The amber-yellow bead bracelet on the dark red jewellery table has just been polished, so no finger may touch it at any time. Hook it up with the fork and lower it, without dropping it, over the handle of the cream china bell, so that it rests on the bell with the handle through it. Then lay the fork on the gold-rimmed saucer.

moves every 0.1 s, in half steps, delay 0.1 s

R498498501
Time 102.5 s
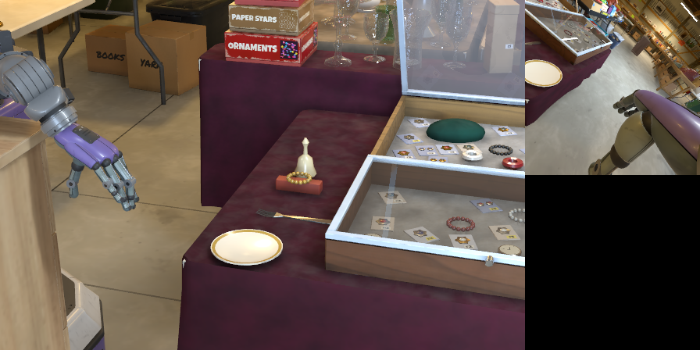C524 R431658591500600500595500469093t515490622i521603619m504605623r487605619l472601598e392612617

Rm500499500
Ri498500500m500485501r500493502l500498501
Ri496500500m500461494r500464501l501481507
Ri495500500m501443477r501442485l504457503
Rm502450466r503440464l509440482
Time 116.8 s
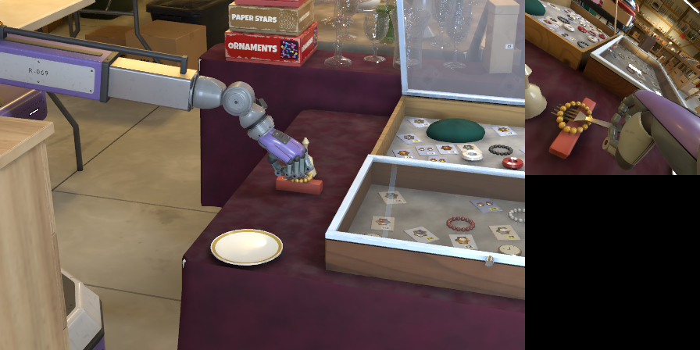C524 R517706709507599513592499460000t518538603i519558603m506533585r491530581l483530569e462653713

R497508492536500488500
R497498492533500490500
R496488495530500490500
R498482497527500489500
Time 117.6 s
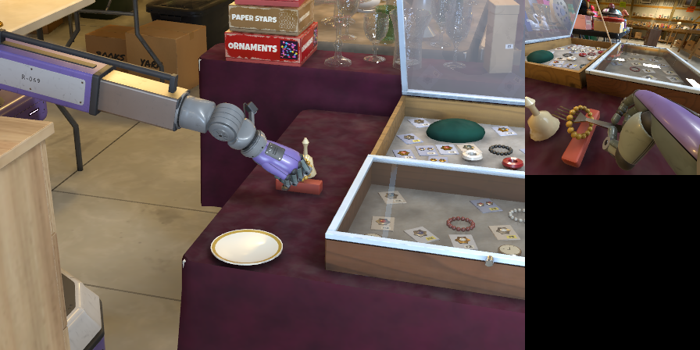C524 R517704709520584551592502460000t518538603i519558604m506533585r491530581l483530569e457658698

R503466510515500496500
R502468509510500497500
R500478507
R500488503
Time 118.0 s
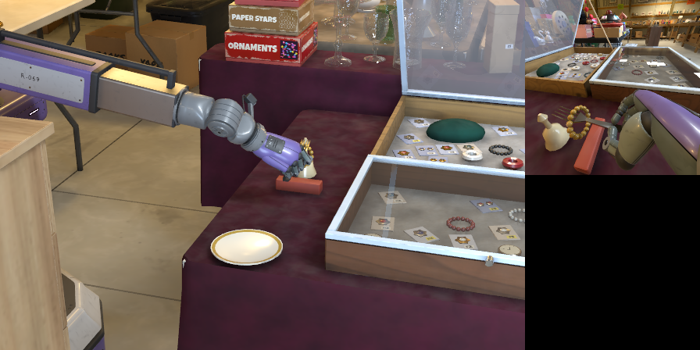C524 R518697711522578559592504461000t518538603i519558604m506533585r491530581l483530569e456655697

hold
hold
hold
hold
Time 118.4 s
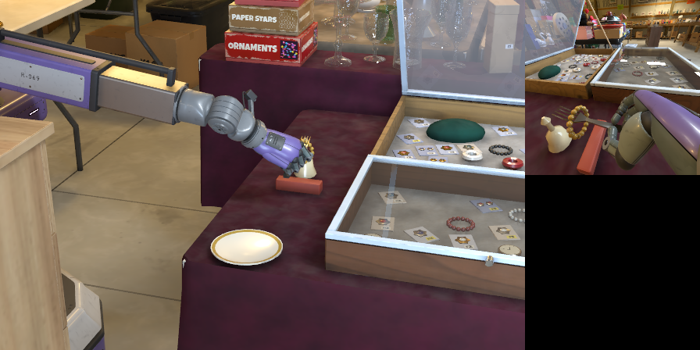C524 R518696712522578559592504461000t518538603i519558604m506533585r491530581l483530569e456654697

R496484505502504499500
R496466511502508499500
R493444520500516500500
R492430529500524500500
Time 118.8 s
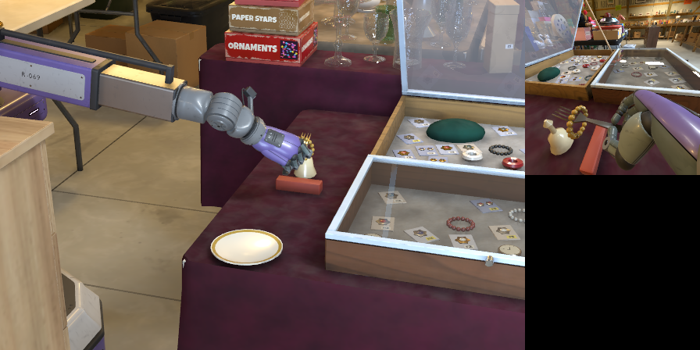C524 R518693713524577559591504458000t518538603i519558604m506533585r491530581l483530569e455652699

R491430540501530502500
R492438549501536502500
R493462553501540502500
R494486558501540502500
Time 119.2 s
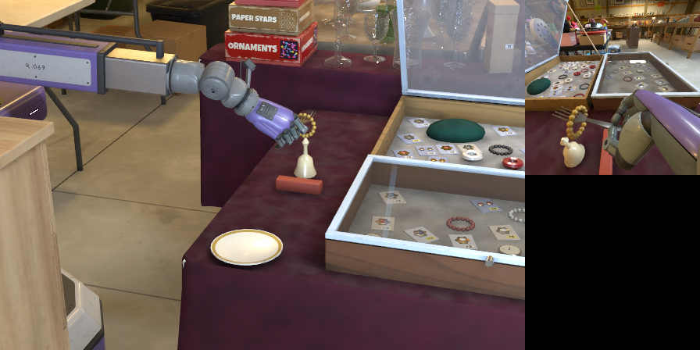C524 R517680720534578553580505441000t517538603i519558604m506533585r491530581l483530569e451641712

R496506561500540500500
R498516562502540499500
R499518554502534499500
R500516546501530502500
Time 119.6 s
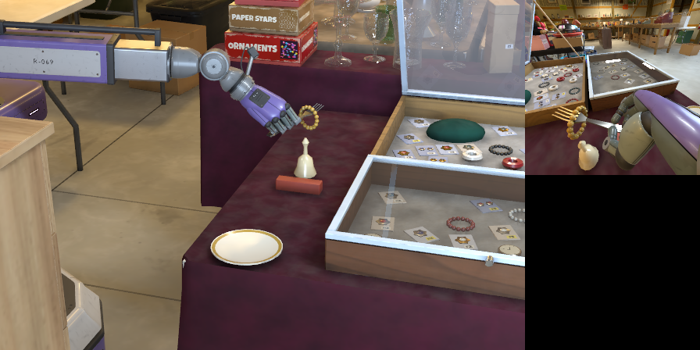C524 R517680732547578542561506421000t517538603i519558604m506533585r491530581l483530569e449640731

R501512534501522502500
R500506523500516500500
R500502510
hold
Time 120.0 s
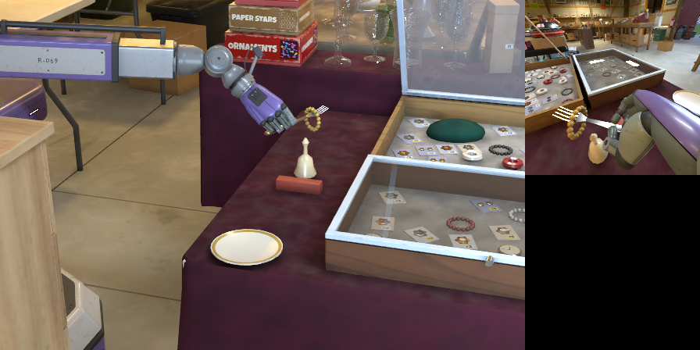C524 R517683739554578533546506412000t517538603i519558604m506533585r491530581l483530569e450643743

hold
hold
R497506500501500502500
R497518500
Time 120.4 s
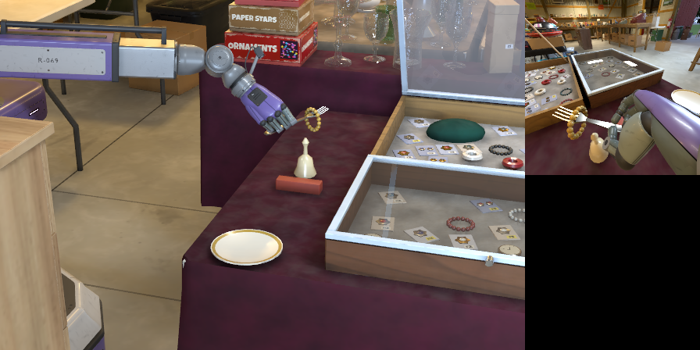C524 R517684740554578533546506411000t517538603i519558604m506533585r491530581l483530569e450643744

R499530498501502502500
R498538497
R495542496
R490540493
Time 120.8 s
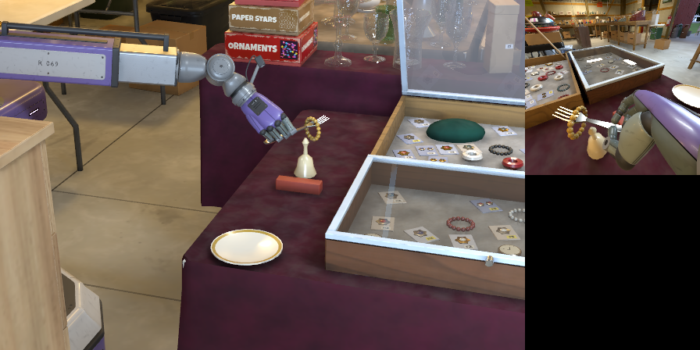C524 R517691740553578533545507411000t517538603i519558604m506533585r491530581l483530569e451647744

R475530484
R458518475
R448510469
R448506469
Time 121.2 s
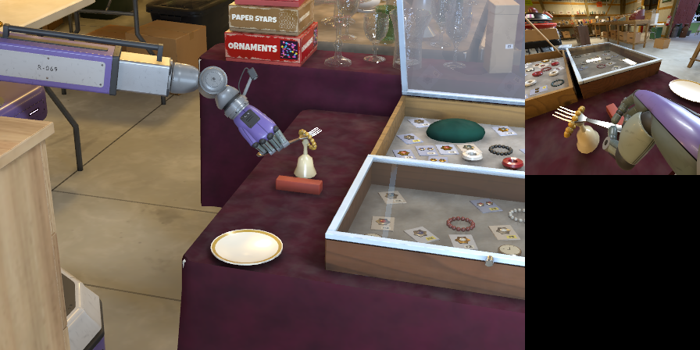C524 R511697736553578533545507411000t517538603i519558604m506533585r491530581l483530569e446653742

R462504476502500499500
R472506484505500496500
R481514489505500491500
R485522491507500487500
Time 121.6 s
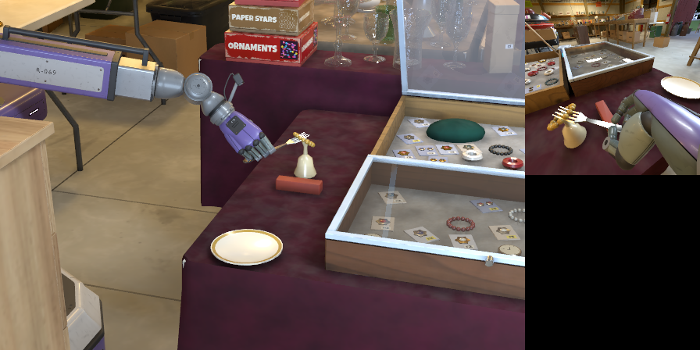C524 R504698732555576534545508411000t517538603i519558604m506533585r491530581l483530569e438655737

R490530493511500484500
R491534495511500484500
R493532498507500490500
R495526496502500496500
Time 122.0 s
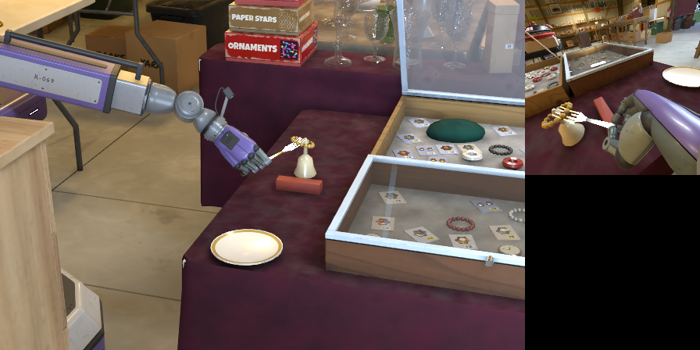C524 R503705731562568539546509412000t517538603i519558604m506533585r491530581l483530569e433662735

R496520495498500504500
R494514495495500509500
R492510496493500513500
R491510495493500513500
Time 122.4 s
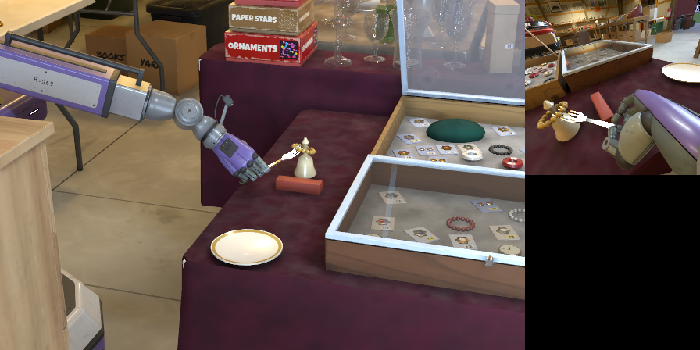C524 R502709730560571538546508411000t517538603i519558604m506533585r491530581l483530569e433666734

R492508493491500515500
R490504493489500516500
R487498493489500516500
R481494489489500516500
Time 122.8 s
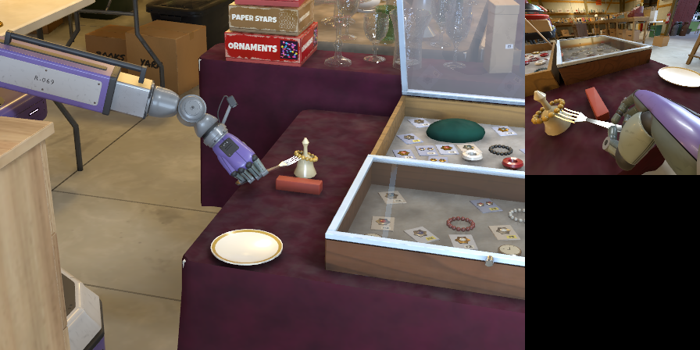C524 R500711729552579532545507411000t517538603i519558604m506533585r491530581l483530569e434665735

R472490484491500515500
R468486482493500513500
R476488486
hold
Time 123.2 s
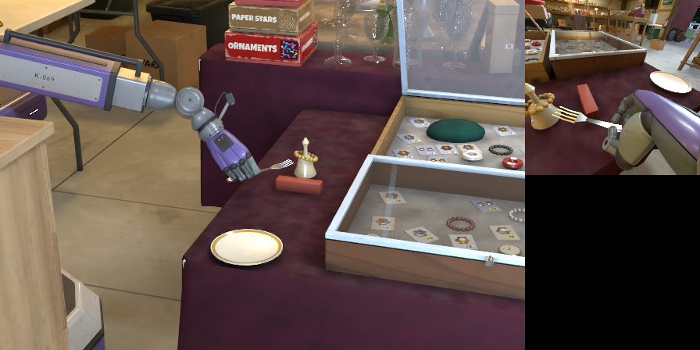C524 R494709726544586527544506411000t517538603i519558604m506533585r491530581l483530569e433661735

hold
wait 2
R488486491
R477472483
R463458468500500500500
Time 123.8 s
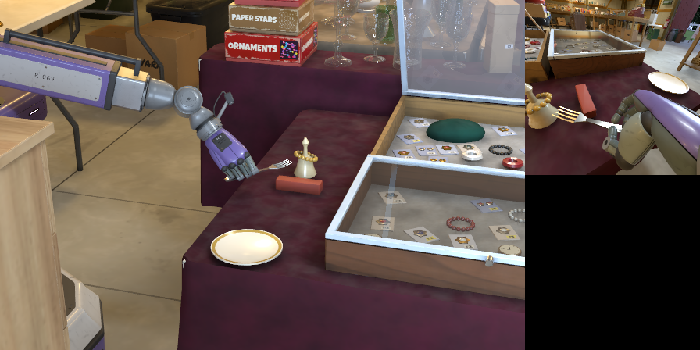C524 R493709725543586527544506411000t517538603i519558604m506533585r491530581l483530569e432659734

R459452453498500501500
R465458428496500505500
R478470406495500506500
R492484395493500508500
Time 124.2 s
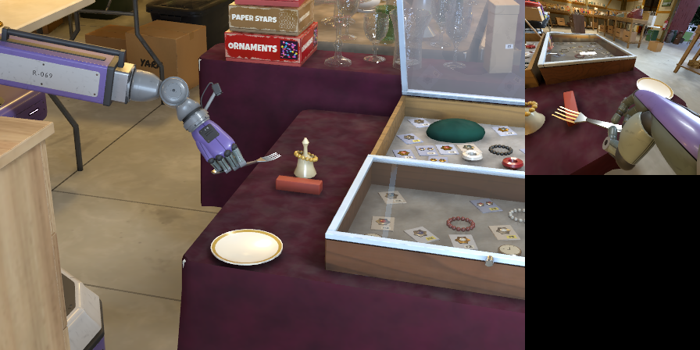C524 R486700715542587526544506411000t517538603i519558604m506533585r491530581l483530569e425652727

R500492389493500508500
R503496386492500509500
R503498386492500509500
R505498388492502509500
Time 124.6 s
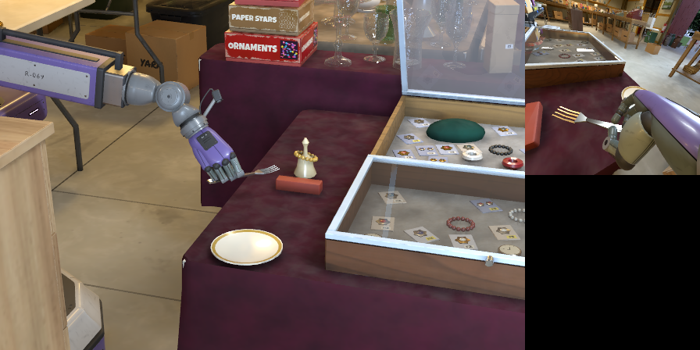C524 R485698693537590523545505411000t517538603i519558604m506533585r491530581l483530569e427649710

R504498391492502509500
R505498388492500509500
R505498388490500507500
R504500391490500507500
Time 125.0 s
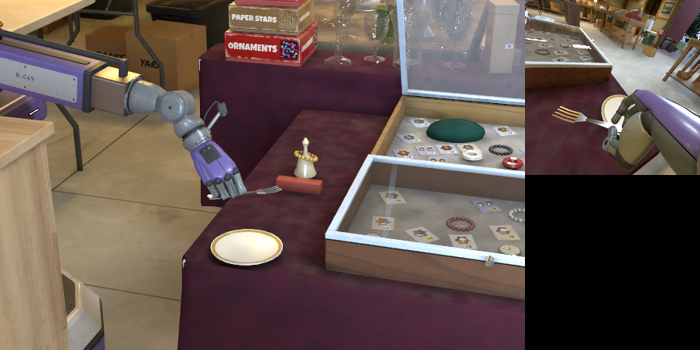C524 R486698670531593518544503410000t517538603i519558604m506533585r491530581l483530569e432648693

R503506396493502508500
R503522412495502506500
R502538433494500505500
R500548464
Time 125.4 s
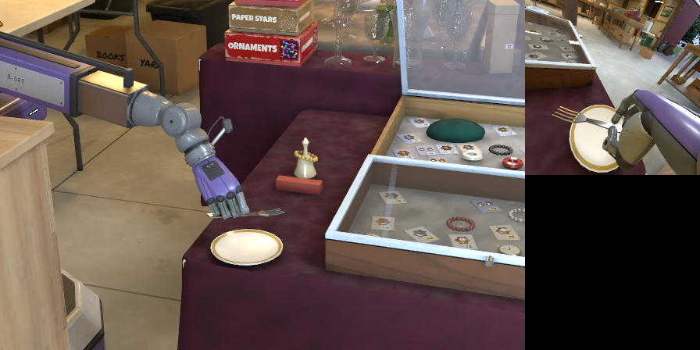C524 R487700649526596514544502410000t517538603i519558604m506533585r491530581l483530569e437650677

R500548487
R499542498
R498530501
R498526501
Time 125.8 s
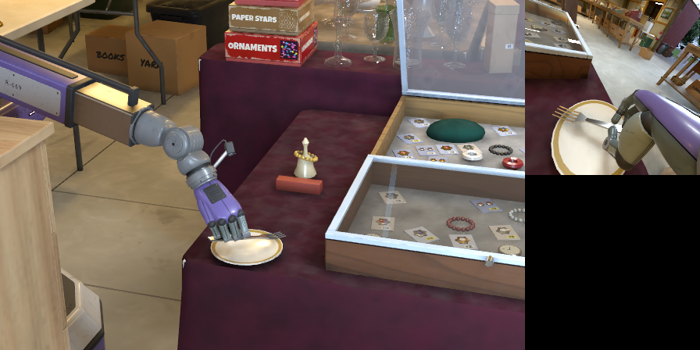C524 R488710644525596512544500410000t517538603i519558604m506533585r491530581l483530569e438658673

R498522501
R500514500m500500502r500500502l500500501
hold
hold
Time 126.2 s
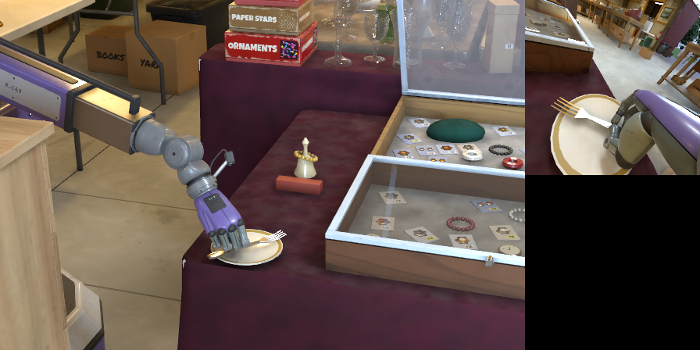C524 R488715644525596512544500410000t518541601i520555601m506533586r491530582l483530570e438662673

Rm500500502r500500502l500500501
hold
R497498500t500495503i499506503m500504499r500501497l499502500
Rt500492504i498509503
Rt500490502i498511503l499502500
Rt500493501r500501496
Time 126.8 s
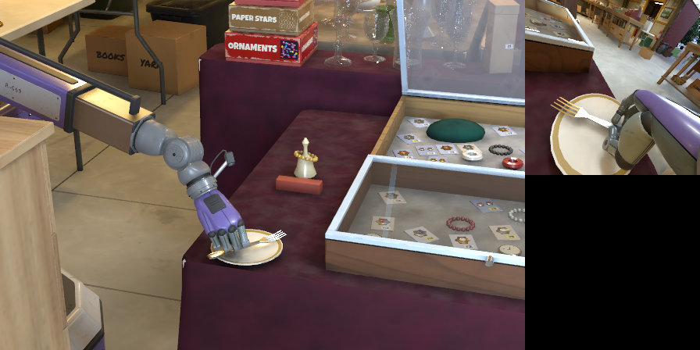C524 R488715644525596512544500410000t518536603i519560604m506535587r491530582l483532571e438662673

hold
Rr500500499
R500492500r500500499
R500480500
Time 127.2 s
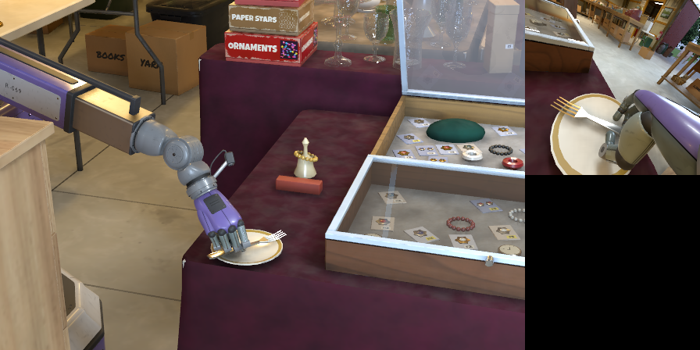C524 R488715644525596512544500410007t518530604i518566605m506537587r491531579l482532570e438662673

R496468501
R494458502
R490442503
R484424505
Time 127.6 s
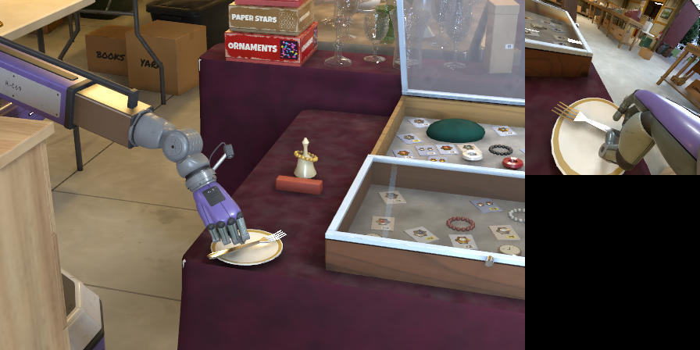C524 R487710644525596512544500410007t518529604i518566605m506537587r491531579l482532570e438658673

R478412507
R478410507
R482424506
R488442504
